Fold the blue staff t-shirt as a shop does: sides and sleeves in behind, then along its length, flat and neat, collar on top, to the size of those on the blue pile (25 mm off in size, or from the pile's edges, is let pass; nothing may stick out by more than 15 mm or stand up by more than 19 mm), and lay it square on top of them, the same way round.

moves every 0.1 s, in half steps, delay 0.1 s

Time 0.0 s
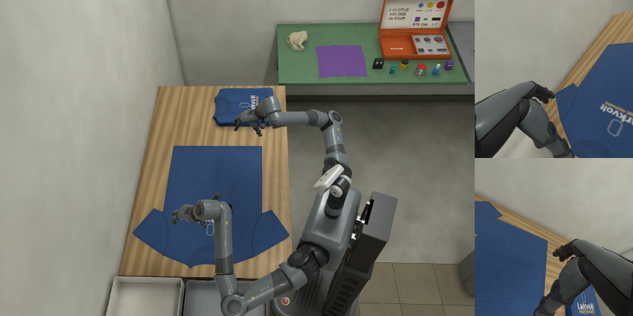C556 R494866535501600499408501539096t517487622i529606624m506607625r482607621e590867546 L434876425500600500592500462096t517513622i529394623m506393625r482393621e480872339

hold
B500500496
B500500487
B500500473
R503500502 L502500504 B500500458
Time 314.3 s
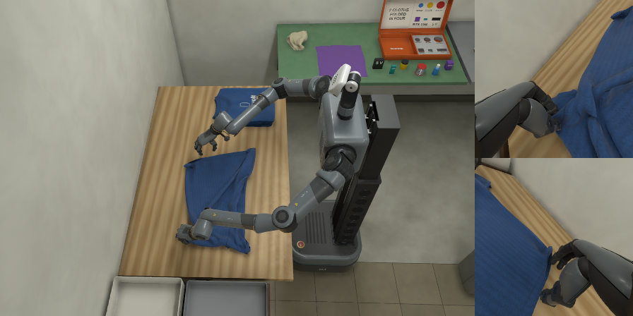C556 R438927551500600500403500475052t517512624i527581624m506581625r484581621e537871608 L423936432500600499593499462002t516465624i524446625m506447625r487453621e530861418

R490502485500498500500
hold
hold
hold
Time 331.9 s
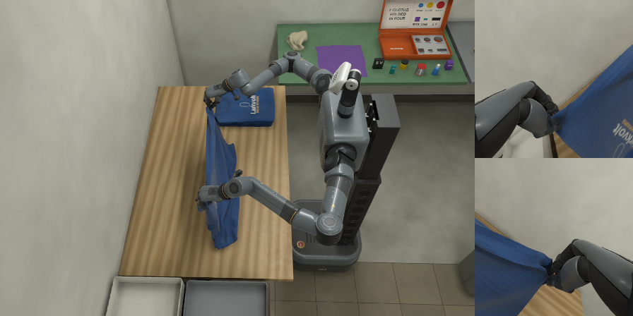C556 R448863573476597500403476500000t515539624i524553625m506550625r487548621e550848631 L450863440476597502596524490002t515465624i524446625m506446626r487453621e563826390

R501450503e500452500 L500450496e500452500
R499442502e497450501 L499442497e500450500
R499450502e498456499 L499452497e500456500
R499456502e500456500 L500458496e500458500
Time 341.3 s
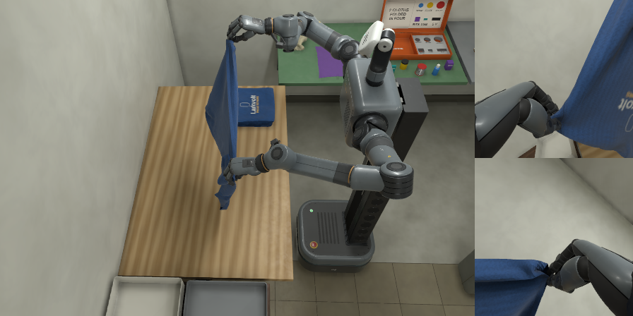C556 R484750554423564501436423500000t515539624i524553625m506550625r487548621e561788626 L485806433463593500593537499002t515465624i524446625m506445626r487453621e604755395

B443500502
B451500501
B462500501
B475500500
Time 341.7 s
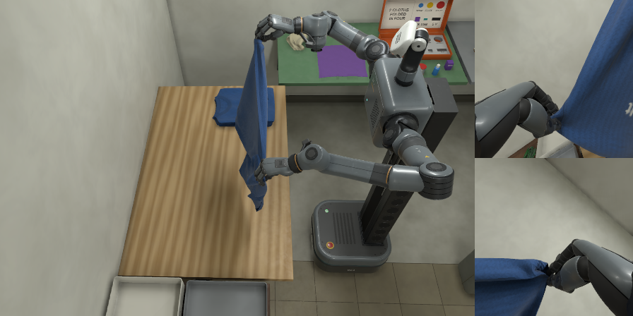C556 R509750553423564501436423500000t515539624i524553625m506550625r487548621e585788625 L510806432463593500593537499002t515465624i524446625m506445626r487453621e629755394

B488500500
hold
hold
hold
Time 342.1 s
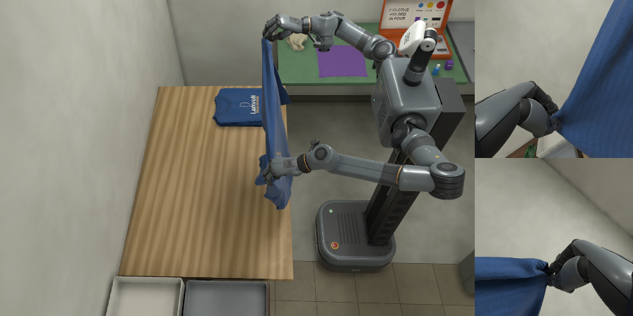C556 R513750552423564501436423500000t515539624i524553625m506550625r487548621e592788625 L514806431463593500593537500002t515465624i524446625m506445626r487453621e636755394

hold
hold
hold
hold
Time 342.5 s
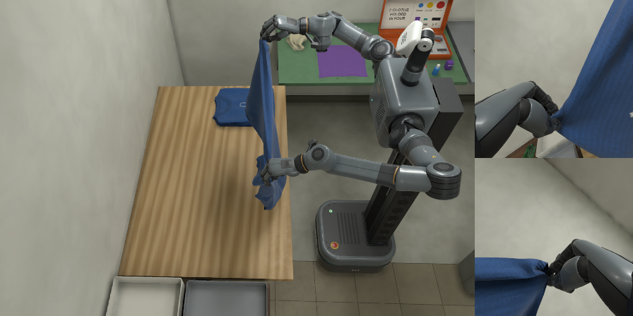C556 R512750553423564501436423500000t515539624i524553625m506550625r487548621e591788625 L514806432463593500593537499002t515465624i524446625m506445626r487453621e635755394

hold
hold
R497500501 L497500501500500500500
hold
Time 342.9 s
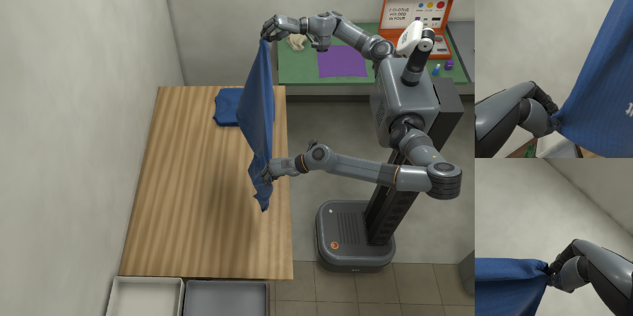C556 R512750553423564501436423500000t515539624i524553625m506550625r487548621e592788625 L513806432463593500593537499002t515465624i524446625m506445626r487453621e635755394

hold
hold
hold
R497500501
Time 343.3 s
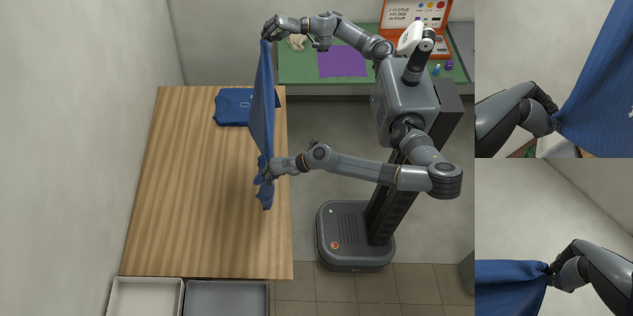C556 R513750553423564501436423500000t515539624i524553625m506550625r487548621e592788625 L514806432463593500593537499002t515465624i524446625m506445626r487453621e635755394

hold
hold
hold
hold
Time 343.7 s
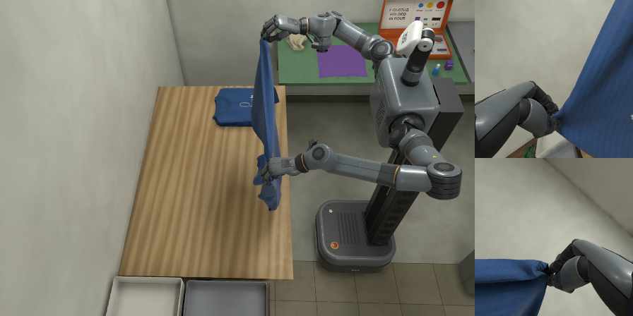C556 R512751552423564501436423500000t515539624i524553625m506550625r487548621e591788625 L513806432463593500593537499002t515465624i524446625m506445626r487453621e635755394

hold
hold
hold
hold
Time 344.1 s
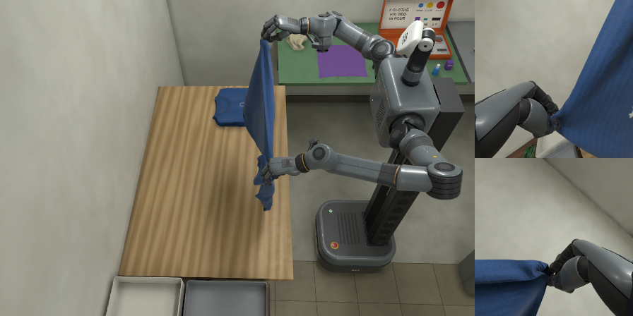C556 R512750552423564501436423500000t515539624i524553625m506550625r487548621e591788625 L514806432463593500593537499002t515465624i524446625m506445626r487453621e635755394

L500502496
hold
hold
hold
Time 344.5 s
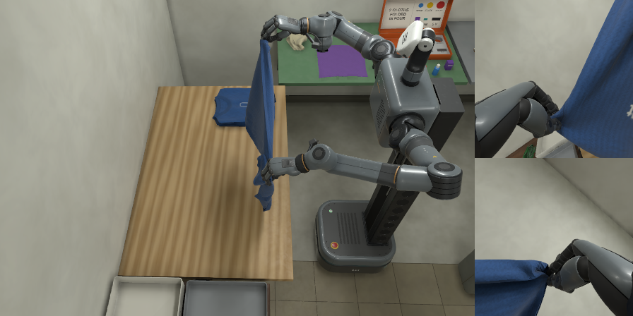C556 R512750552423564501436423500000t515539624i524553625m506550625r487548621e591788625 L514806432463593500593537499002t515465624i524446625m506445626r487453621e636755394

hold
hold
hold
hold
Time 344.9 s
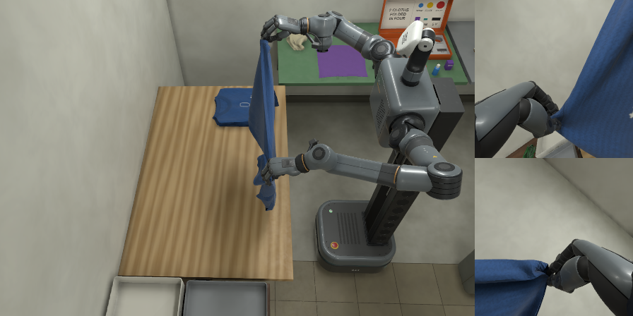C556 R512750552423564501436423500000t515539624i524553625m506550625r487548621e591788625 L514806432463593500593537499002t515465624i524446625m506445626r487453621e636755394

hold
hold
hold
hold
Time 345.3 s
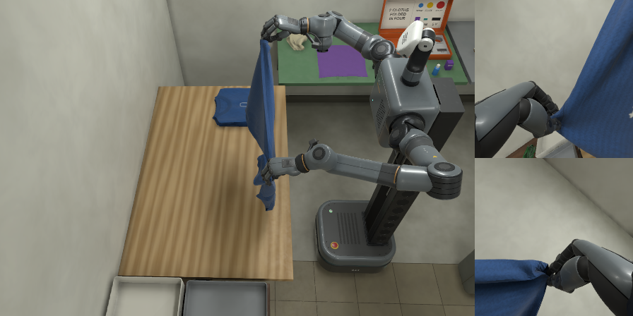C556 R512750552423564501436423500000t515539624i524553625m506550625r487548621e591788625 L514806432463593500593537499002t515465624i524446625m506445626r487453621e636755394

hold
hold
hold
hold
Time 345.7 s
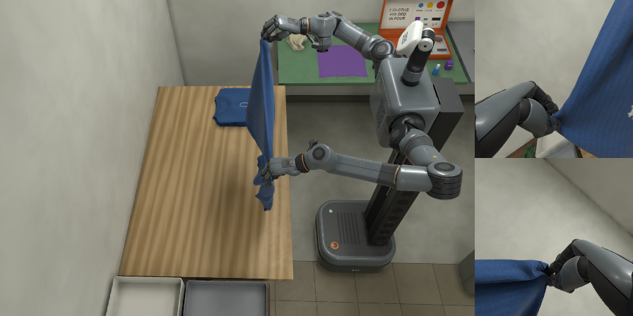C556 R512750552423564501436423500000t515539624i524553625m506550625r487548621e591788625 L514806432463593500593537499002t515465624i524446625m506445626r487453621e636755394

hold
hold
hold
hold
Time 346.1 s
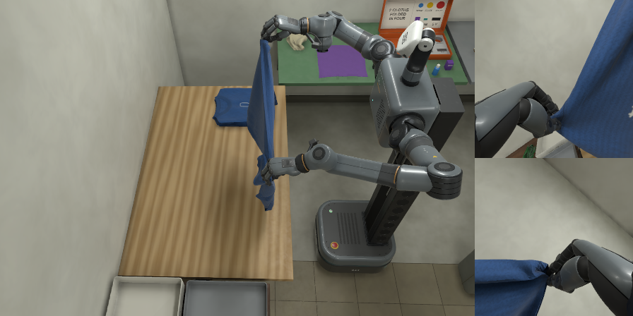C556 R512750552423564501436423500000t515539624i524553625m506550625r487548621e591788625 L514806432463593500593537499002t515465624i524446625m506445626r487453621e636755394

hold
hold
hold
hold
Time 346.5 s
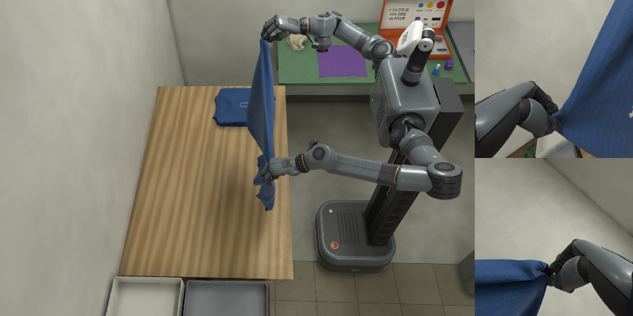C556 R512750552423564501436423500000t515539624i524553625m506550625r487548621e591788625 L514806432463593500593537499002t515465624i524446625m506445626r487453621e636755394

hold
hold
hold
hold
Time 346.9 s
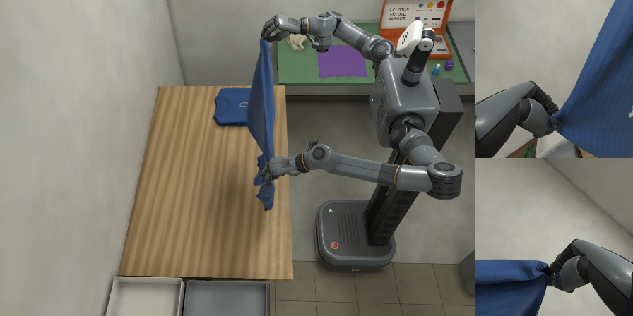C556 R512750552423564501436423500000t515539624i524553625m506550625r487548621e591788625 L514806432463593500593537499002t515465624i524446625m506445626r487453621e636755394

hold
hold
hold
R501500503
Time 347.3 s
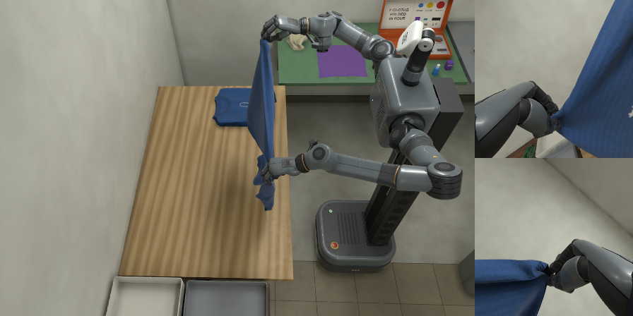C556 R512750552423564501436423500000t515539624i524553625m506550625r487548621e591788625 L514806432463593500593537499002t515465624i524446625m506445626r487453621e636755394

R505510503500500496500 L506502490
R513522505501500491500 L512502484499500497500
R518528506500500488500 L516502481
R520532505500500488500 L517502482500498496500
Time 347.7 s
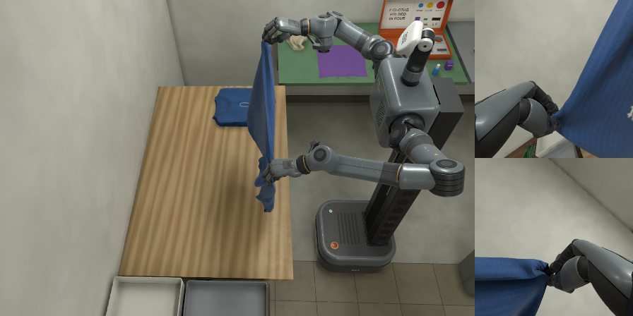C556 R514754553426567501433426500000t515539624i524553625m506550625r487548621e593788625 L515806431464593500593536499002t515465624i524446625m506445626r487453621e637753395

R521536503500500488500 L517502482500498496500
R520540502499500486500 L517504482499498495500
R519542504500500484500 L517504482
R519544504501502482500 L517506482500500496500
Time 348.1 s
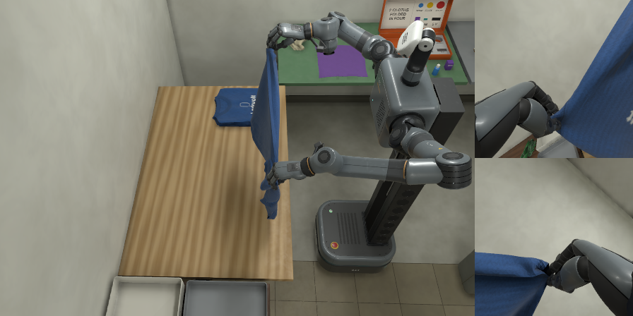C556 R519763553433574500426433500000t515539624i524553625m506550626r487548621e595790627 L519807428467594500594533500002t515465624i524446625m506445626r487453621e641748398

R520546502500502481500e510500506 L517506482500500496500
R518546501500500481500 L517508482499500495500
R517548503500500481500 L515508483499500495500
R515550502500500481500 L514510485500498493500
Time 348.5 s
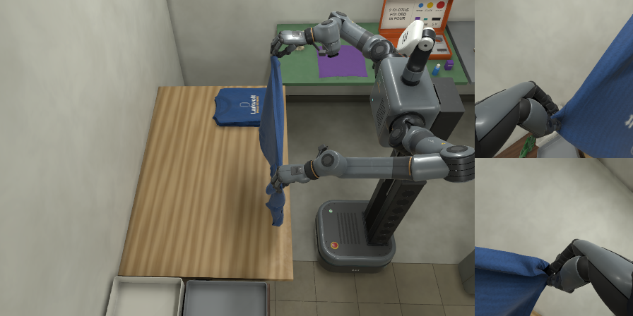C556 R523773553443582500418443500000t515539624i524553625m506550626r487548621e598791629 L523808425470595500595530499002t515465624i524446625m506445626r487453621e644744401

R511550502501500479500 L511510486500498493500
R508548502501500479500 L508510486499500495500
R504548500500500477500 L505512487499500495500
R503548499499500478500 L503512488500500496500e496502502
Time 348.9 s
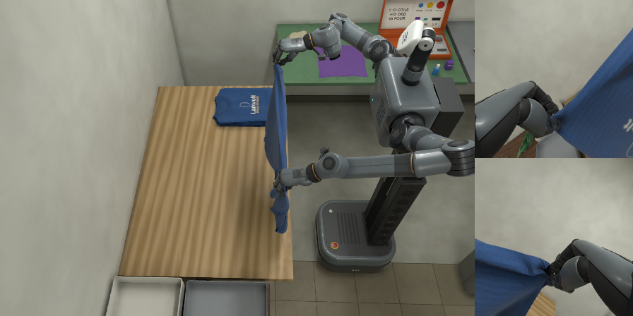C556 R526784554455589500411455501000t515539624i524553625m506550626r487548621e599794630 L526810423474597500597526499002t515465624i524446625m506445626r487453621e645741404

R500548500500500484500 L498512487500500496500e494510494
R496548502501500491500 L496516491e492512490
R493546503501500494500e514510508 L493518491
R493546503501500494500 L493520491
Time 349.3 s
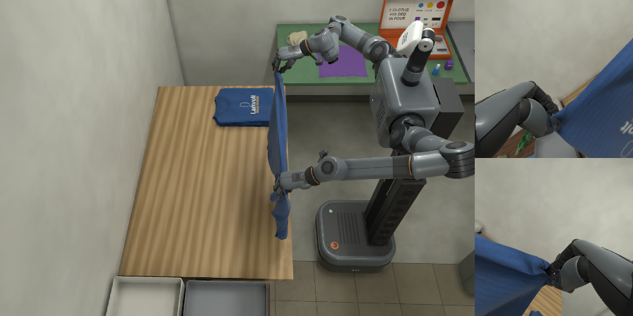C556 R526794553464593500407464501000t515539624i524553625m506550626r487548621e599797629 L525814422476597501597524499002t515465624i524446625m506446626r487453621e644742403

R492546502 L491522492
R488544500499500495500 L491526492
R486542501499500495500 L488528493
R486542501500500496500 L487530495
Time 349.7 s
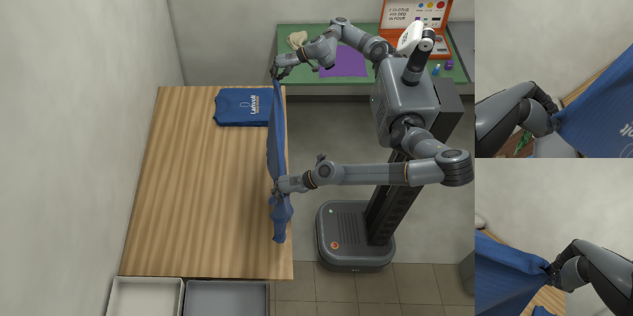C556 R525804554467595500405467501000t515539624i524553625m506550626r487548621e601800630 L524819421476597501597524499002t515465624i524446625m506446626r487453621e642747399

R485542502501500494500 L486530496
R486540503501500494500 L486528496
R485538505500500496500 L486528496
R484540504500500496500 L486526496499498502500
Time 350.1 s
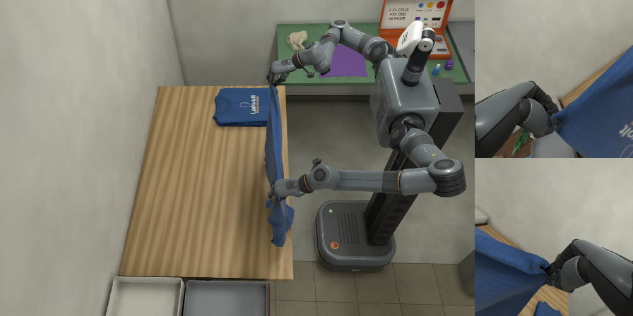C556 R522812554471596500404471501000t515539624i524553625m506550626r487548621e601803629 L521825421476597501597524499002t515465624i524446625m506446626r487453621e638753395

R484538504499500497500 L485526498
R483536506 L484526500501498503500
R480536507 L481526500501500503500
R476536509 L478524501498500503500
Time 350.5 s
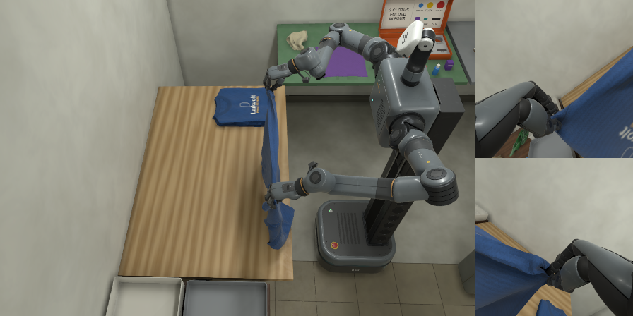C556 R518820554472596500404472501000t515539624i524553625m506550626r487548621e602806629 L518831422475597501597525500002t515465624i524446625m506446626r487453621e634759392

R475534511501500503500 L476524502
R475532511 L475524503501500503500
R473530510 L475524503501500503500
R472530511e499506497 L475524503
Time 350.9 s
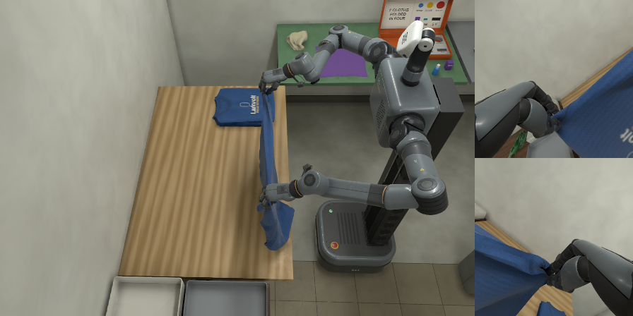C556 R513828556471596500404471501000t515539624i524553625m506550626r487548621e603810628 L513836423473596501596527499002t515465624i524446625m506445626r487453621e629767389

R472528511e498506496 L472522504498498503500
R472526511501500503500e499508497 L472520504
R472524511 L472520504501498503500
R474522512 L474518505501500503500
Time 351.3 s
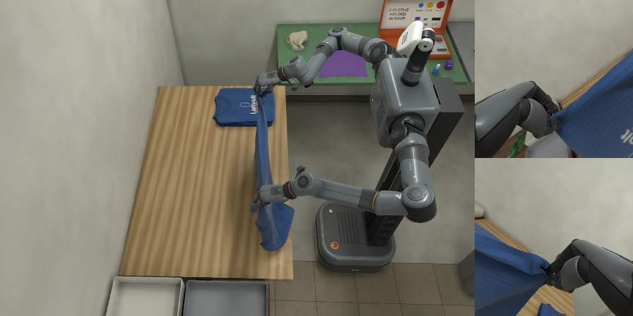C556 R508833558470595500405470501000t515539624i524553625m506550626r487548621e603811628 L507840425471596500596529499002t515465624i524446625m506445626r487453621e624776387

R475520511 L476518504
R476520509 L477516503499500502500
R478516510499500502500 L479514504
R480514509 L479512504499498502500
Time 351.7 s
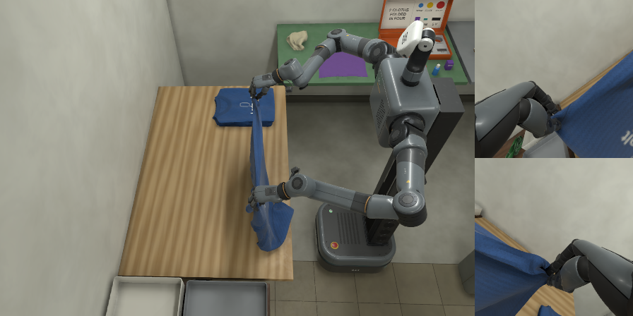C556 R502838560470595500405470501000t515539624i524553625m506550626r487548621e602813626 L502844427470595501595530499002t515465624i524446625m506445626r487453621e619783387

R489508507 L487508502
hold
hold
hold
